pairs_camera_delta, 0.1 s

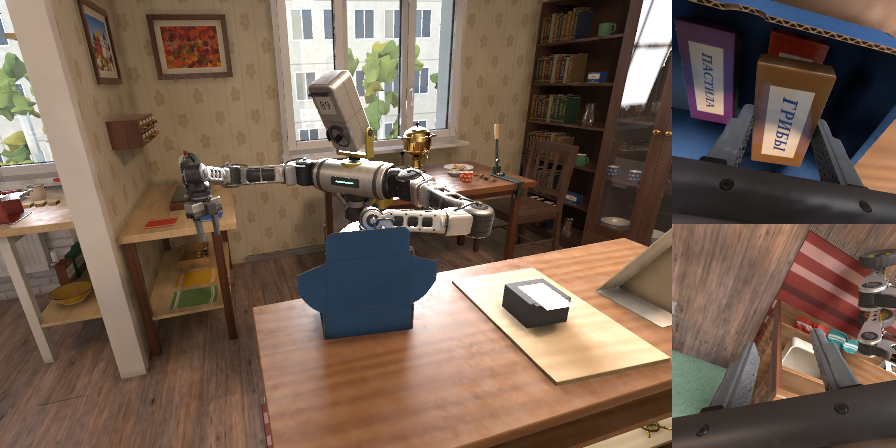R -425 36 1282, 11 94 31, 55 -32 77, 50. L 113 192 1054, 8 99 14, 99 -10 11, 54. Base. Camera 636, -4 -93 -36

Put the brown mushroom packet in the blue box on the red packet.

R: position x=+0 y=+0 z=+0 | L: position x=+3 y=+30 z=+12 rotation rx=-0.1 ry=-0.1 rz=+0.3 grip=-10
